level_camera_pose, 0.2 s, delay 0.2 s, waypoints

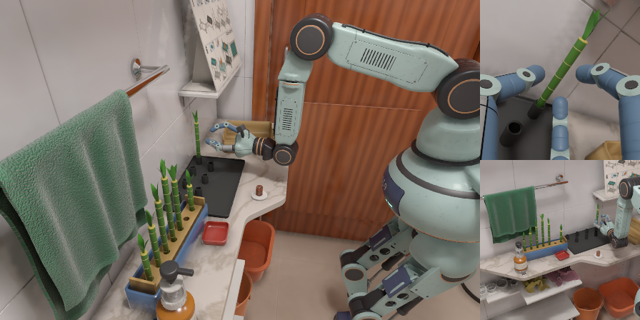R -89 469 927, -95 -1 33, 33 -1 95, 36, tips 0 -26 147, 23 14 147, -22 13 147. Base. Camera 594, 0 51 86, 100 -1 0
R478617482405499533533499595036t500500500i500500500m500500500 B500500500

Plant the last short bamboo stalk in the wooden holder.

R477617485406499535535499594037 B500499500
